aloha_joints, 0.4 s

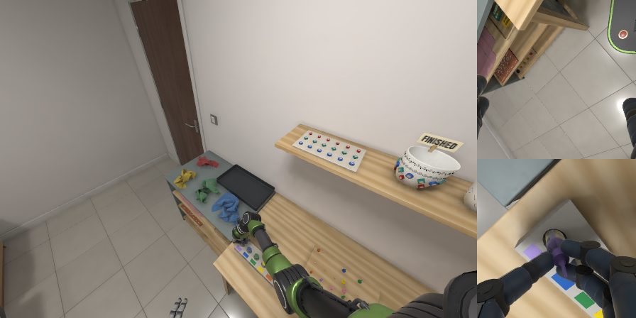R joints -17 18 54 36 -73 85, 518 -39 859, 1 -10 -100, 19 -98 10, 2, tips 0 -10 144, 12 12 146, -12 6 145. L joints -6 -56 137 0 -92 1, 166 212 1011, 48 -5 -88, -87 8 -48, 126, tips 0 75 145, 12 -74 147, -12 -74 147. Torso joints 829. Base. Camera 116 -2 1845, 76 -3 -65, -4 -100 0
[-0.105, -0.983, 2.397, 0.005, -1.611, 0.014, 1.00, 0.000, 0.075, 0.145, 0.012, -0.074, 0.147, -0.012, -0.074, 0.147, -0.292, 0.317, 0.950, 0.629, -1.270, 1.481, 0.02, 0.000, -0.010, 0.144, 0.012, 0.012, 0.146, -0.012, 0.006, 0.145, 0.829, 0.000, 0.000, 0.000]

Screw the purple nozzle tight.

[-0.106, -0.984, 2.397, 0.005, -1.610, 0.015, 1.00, 0.000, 0.075, 0.145, 0.012, -0.074, 0.147, -0.012, -0.074, 0.147, -0.295, 0.265, 1.022, 0.636, -1.120, 1.712, 0.00, 0.000, 0.005, 0.137, 0.012, -0.001, 0.141, -0.012, -0.002, 0.141, 0.829, 0.000, 0.000, 0.000]
